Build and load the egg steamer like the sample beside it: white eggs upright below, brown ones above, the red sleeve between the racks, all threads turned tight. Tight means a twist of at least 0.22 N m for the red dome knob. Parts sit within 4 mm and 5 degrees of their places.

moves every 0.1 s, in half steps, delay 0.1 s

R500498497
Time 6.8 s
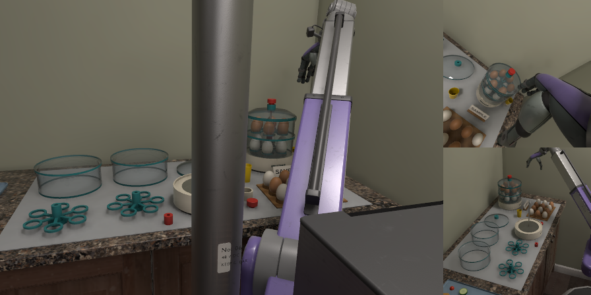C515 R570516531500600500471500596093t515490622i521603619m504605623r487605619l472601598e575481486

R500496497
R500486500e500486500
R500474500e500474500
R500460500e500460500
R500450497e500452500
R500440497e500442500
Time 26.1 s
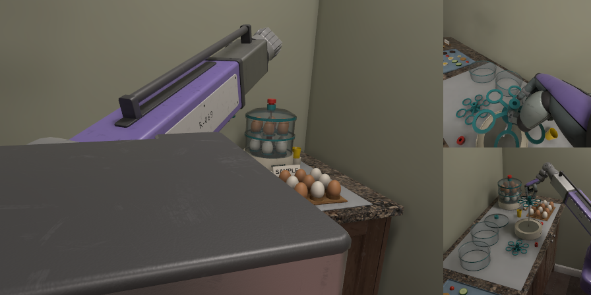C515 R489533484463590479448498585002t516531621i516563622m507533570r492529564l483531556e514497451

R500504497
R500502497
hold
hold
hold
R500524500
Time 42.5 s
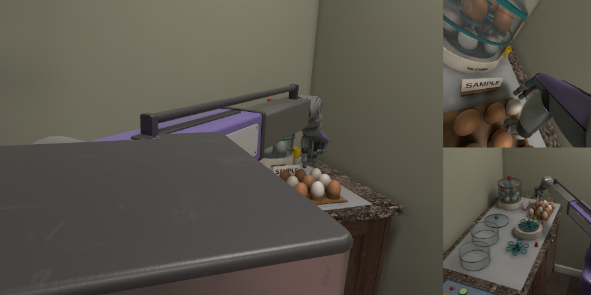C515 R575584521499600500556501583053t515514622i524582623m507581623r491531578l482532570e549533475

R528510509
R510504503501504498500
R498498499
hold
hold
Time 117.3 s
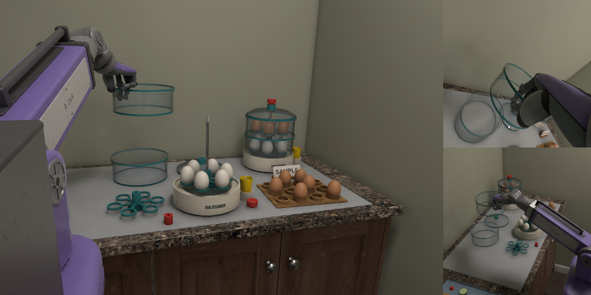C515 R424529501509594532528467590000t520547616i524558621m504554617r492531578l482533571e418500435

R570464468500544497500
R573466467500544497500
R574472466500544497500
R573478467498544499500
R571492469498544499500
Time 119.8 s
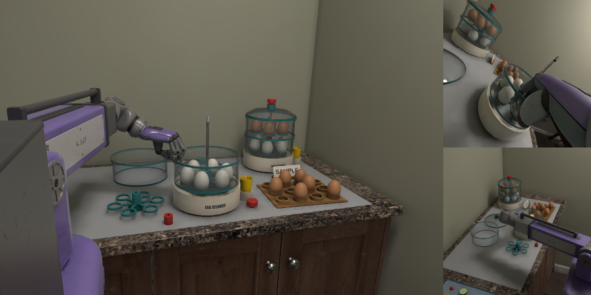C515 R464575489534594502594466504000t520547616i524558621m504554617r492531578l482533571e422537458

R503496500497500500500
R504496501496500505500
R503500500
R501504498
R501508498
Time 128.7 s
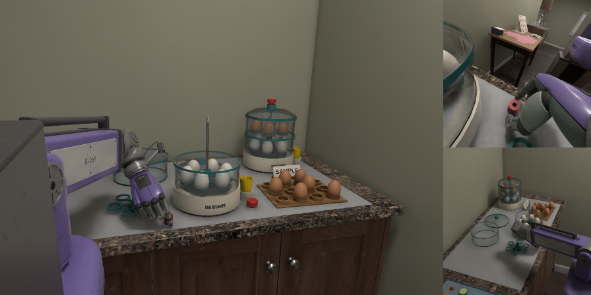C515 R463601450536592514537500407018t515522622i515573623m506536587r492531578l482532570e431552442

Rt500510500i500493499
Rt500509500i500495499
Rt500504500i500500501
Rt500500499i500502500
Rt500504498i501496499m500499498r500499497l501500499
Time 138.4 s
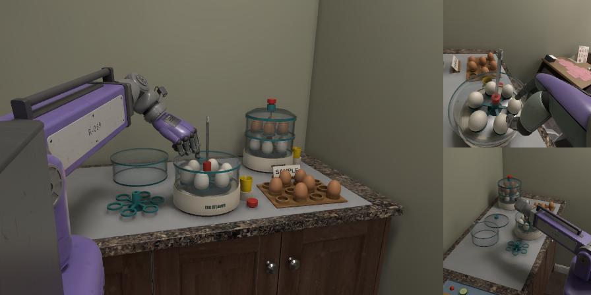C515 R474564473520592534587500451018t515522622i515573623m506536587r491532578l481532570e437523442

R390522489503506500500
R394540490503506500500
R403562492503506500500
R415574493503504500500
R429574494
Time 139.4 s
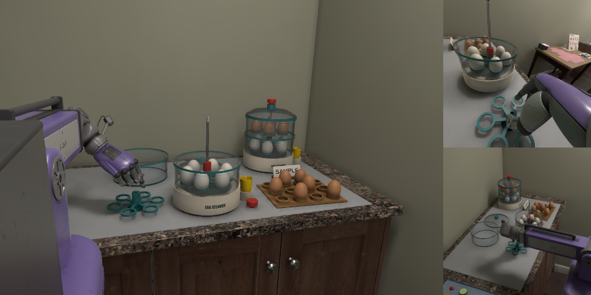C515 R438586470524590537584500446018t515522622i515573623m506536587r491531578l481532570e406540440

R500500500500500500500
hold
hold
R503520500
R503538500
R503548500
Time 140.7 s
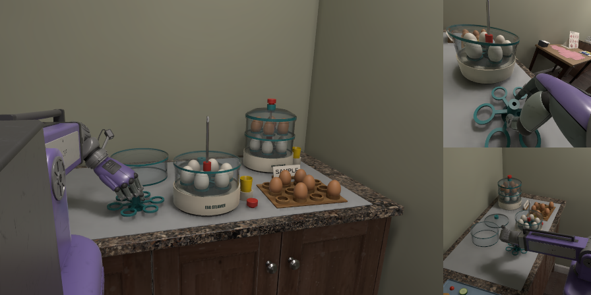C515 R437595470524590536583500445018t515522622i515573623m506536587r491531578l481532570e405548440

Rt500509501i500492500
Rt500509500i500490499
Rt500504499i500496500r500500499l501500500
Rt501509496i501491498m500498496r500499496l501499497
Rt501515494i502485496l502499496
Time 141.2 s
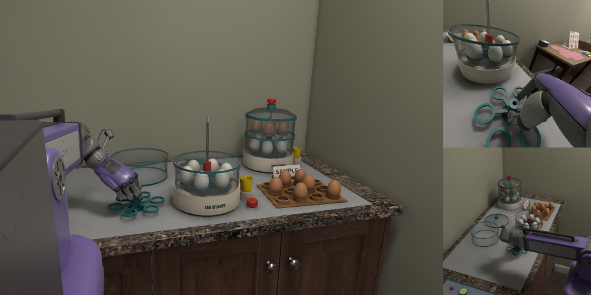C515 R437595470524590536583500445006t515530622i515566623m506536586r491532578l482532570e405548440

Rt502515495m500498496r500499496
Ri502486497m500498496r500499496l502500496
Rm500498496r500499496l501500496
R501494498m501499496r500499496l501499496
R501484498t502513495i502485496m501499496r500499496l501499496
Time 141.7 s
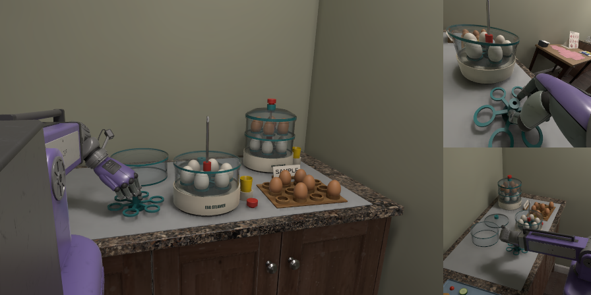C515 R437595470524590536583500445002t515532621i515564623m506533580r492530572l483531563e405548440

R501466498m500499496r500499496l501500496
R501448498m500499496r500499496
R501424498m500499496r500499496l500500498
R505404496i502486497m500499496r500500496l500500498
R509392494501502498500
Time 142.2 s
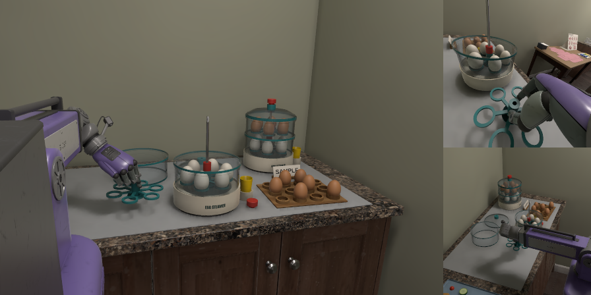C515 R438581470523590536583500445001t515532621i515564622m507532573r492528566l483531558e406537440

R518386493m500500497r500500497
R528386496
R541388499500502500500
R553394503500504500500
R564398506501506498500
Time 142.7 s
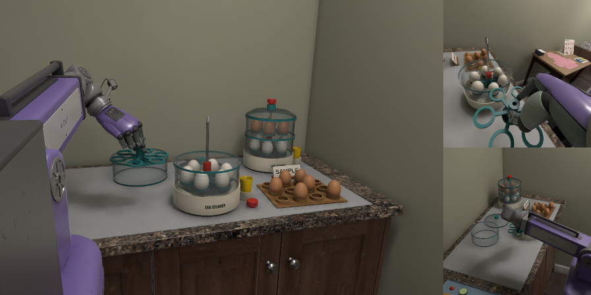C515 R445555469524590536582500443001t515531621i516563622m507532570r492528565l483531556e411516440

R570404508
R574408509501506498500
R579410512
R583414516501506498500
R587424524500506497500
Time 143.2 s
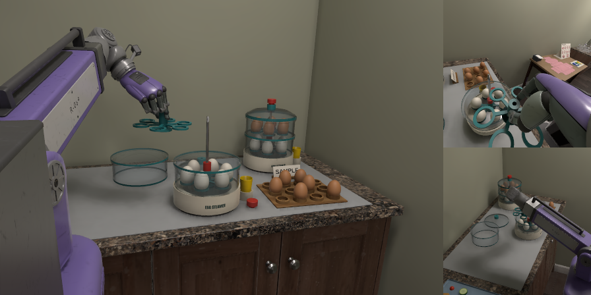C515 R460535471525590535581501441002t515531621i516563622m507532570r492528565l483531556e422501443

R591440532500508497500
R589456538
R584474539501506498500
R571488536
R557500531
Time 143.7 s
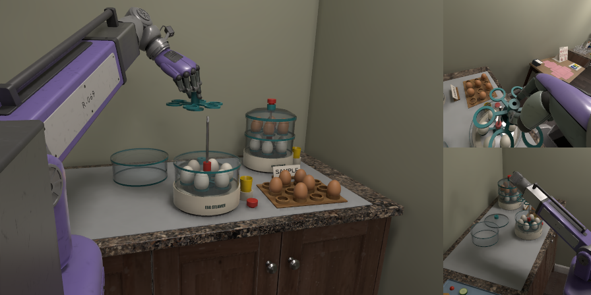C515 R481523479527590533577500436001t515531621i516563622m507532570r492528565l483531556e439489453

R540510520500502500500t503515495i502488497m500501499r500501498
R521524509
R506524502
R500514500
hold
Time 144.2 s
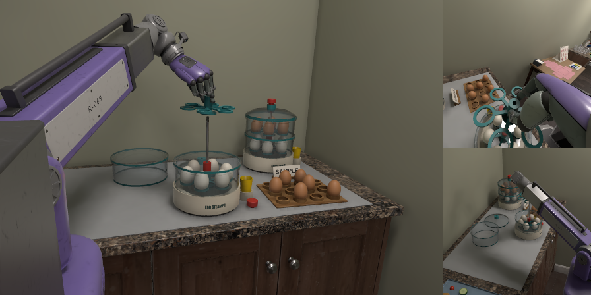C515 R488527483528590533576500435002t515532621i516564622m507533570r492529564l483531556e446492459

R500500497
hold
hold
hold
Rt503513496i502486497
hold
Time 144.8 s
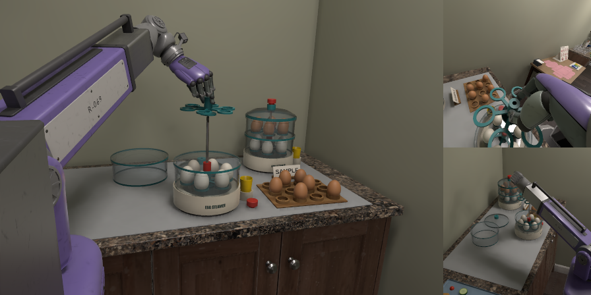C515 R488527483528590533576500436002t515532621i516564622m507533570r492529564l483531556e446492458

hold
hold
R500498500501500498500
R500502500501500496500t501515495
R497506500499500494500
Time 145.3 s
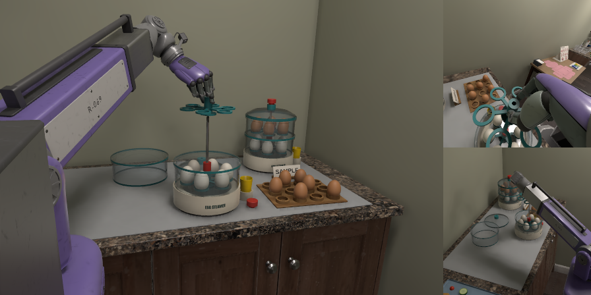C515 R488527483528590533576500436002t516531622i516563622m507533570r492529564l483531556e446492458

R498508499499500494500
R498506499
R501504498
R501504498
R501506498
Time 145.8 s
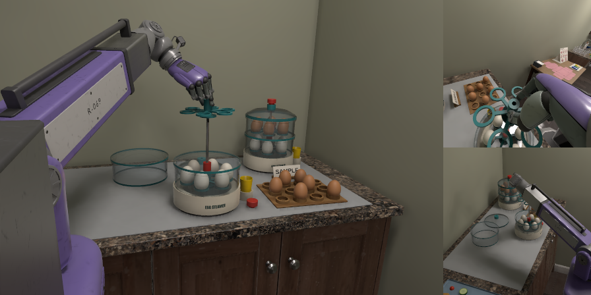C515 R487529483531589533576497436002t516531622i516563622m507533570r492529564l483531556e444495458

R501508498
R501510498
R501510498
R500510500
R500510500
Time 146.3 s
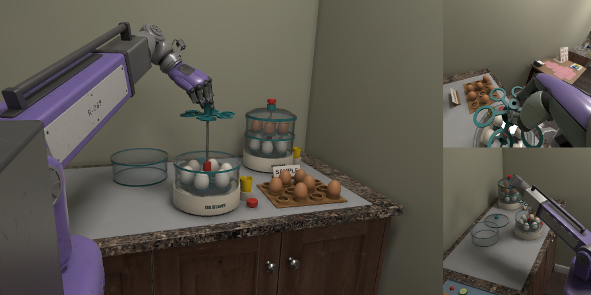C515 R488532483531589533576497436002t516531622i516563622m507533570r492529564l483531556e445497458

R498510499
R500508497
R500508497
R501508498
R501506498
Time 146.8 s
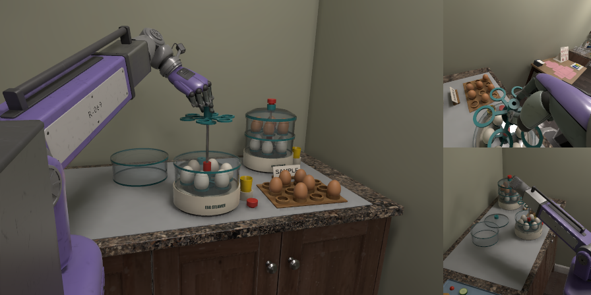C515 R487534483531589533576497436002t516531622i516563622m507533570r492529564l483531556e444499458

hold
hold
hold
R500524500500502500500
R500550500500504500500
R498574499499508502500
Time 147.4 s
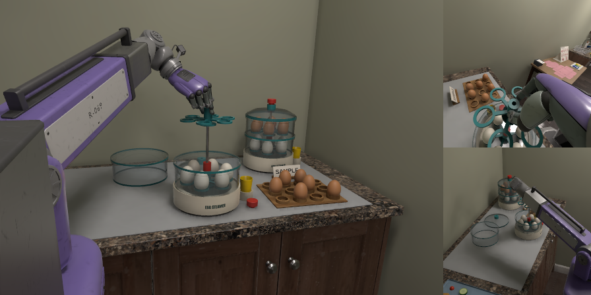C515 R487537483531589533576497435002t516531622i516563622m507533570r492529564l483531556e444503459

R498582499499508502500
R500584500500508500500
R500574500500508500500
R498560499500508500500
R498548499
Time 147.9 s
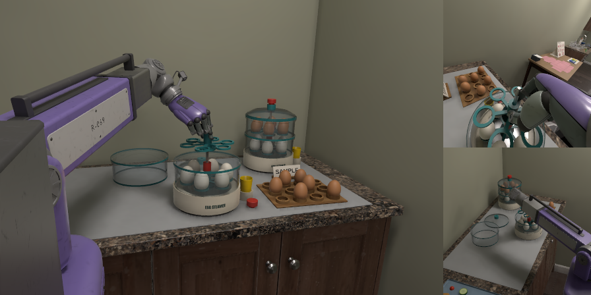C515 R487556483534589530571497430002t515531622i516563622m507533570r492529564l483531556e444519461

R501536498500504500500
R501526498
hold
R498504499
hold
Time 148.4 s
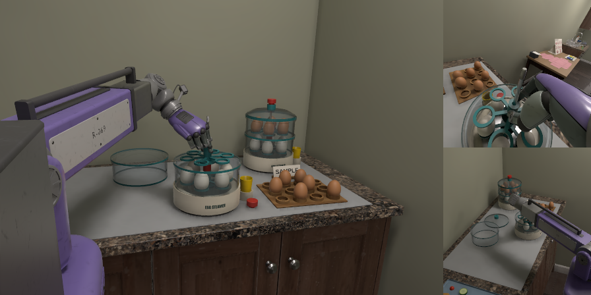C515 R487563483534589529570497428002t515531622i516563622m507533570r492529564l483531556e444523461

hold
R501500498
Rt501507498i500494499r500500499
Rt500501500i500501500r500500501
Rt500499500r499500500
Rr500500499
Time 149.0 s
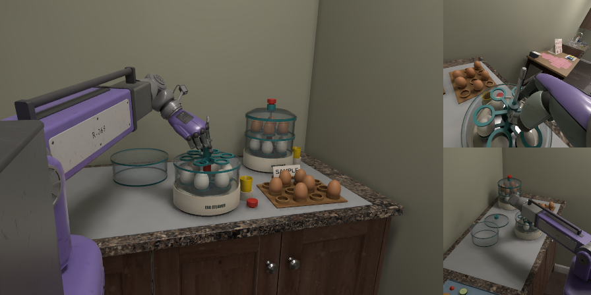C515 R487563483534589529570497428003t516530622i516564622m507533570r492529564l483531556e444523461

Rt500499500i500499500r500500499
Rt500499500i500501500
Rt500495500i500505501m500500501r500500501l500500501
Rt499492500i499508500m500500503r500500503l500500502
Rt499494500i499506500m500502511r499501509l500500508
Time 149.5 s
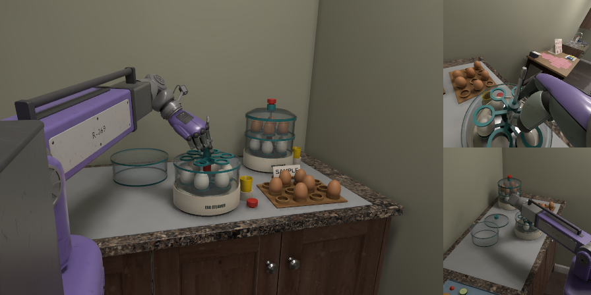C515 R487563483534589529570497428009t516526622i516568623m507533570r492529565l483531557e444524461

Rt499498500m500501507l500500508
Rt500501500m499502510r499501506l499501509
Rt500501500m499502507r500502504
R500490500m499502507r500501503l500502505
R500474500m500501503r500501503l500501502
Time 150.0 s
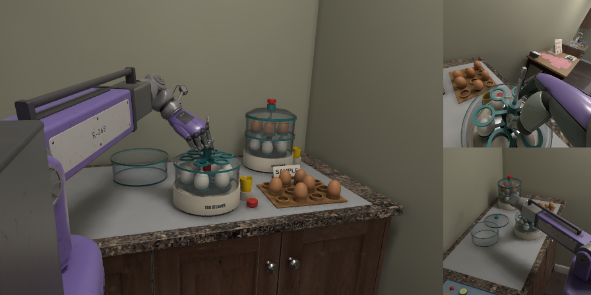C515 R487563483534589529570497428016t515523622i515572623m506535583r491530575l482531567e444523461

R498462496m500501502l500501502
R493460492
R492470491l500500502
hold
hold
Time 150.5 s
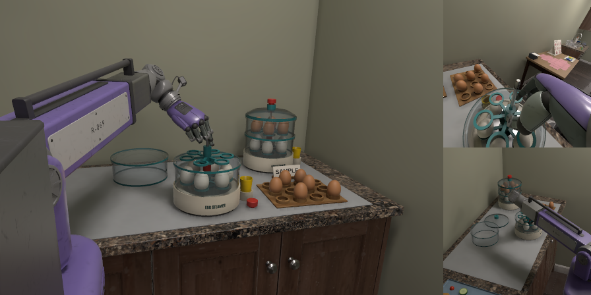C515 R486556482534589529570497428016t515523622i515572623m506536586r492531578l482532570e444518460

hold
hold
Rt500497501i500505500m500502504
Rt500487502i501515500m499513520
Rt500476502i503524498m498532533
Rt500473499i506525496m499552530
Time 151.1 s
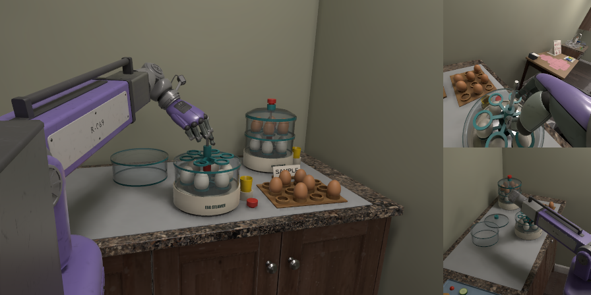C515 R486556482534589529570497428033t515515623i516582623m505543600r492531578l481532571e443517460

Rt500479498m501555516
Ri505508498m502538504
hold
Ri502501500
R502498494t500501500i501499501m500498500
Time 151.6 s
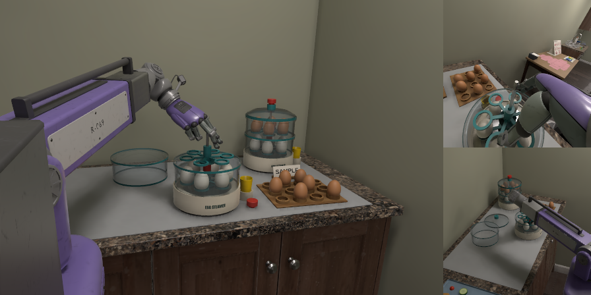C515 R486556482534589529570497428093t515490622i523603619m507604623r492531578l481532571e443517460

R511498473499494502500t500505500i501495502m500494500
R522496449499486502500t500509500i500492502m500491500
R538496434496480505500t500511500i500491503m500490500
R553498437495480506500t500511500i500490502m500489500
R574504459492480507500t500511500i500492502m500489500
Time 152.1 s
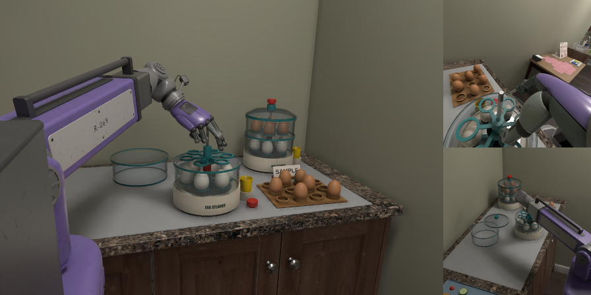C515 R491556473529590531576497435079t515500622i524594622m506594623r492531578l481532571e446517450

R590510481488480509500t500511500i500492501m500490500
R604514506484478511500t500508500i500493500m500496500
R610520524483478512500t500505500i500496500m500496500
R610528534482478511500t500498500i500497500m500498500
R609534538479480511500t500499500
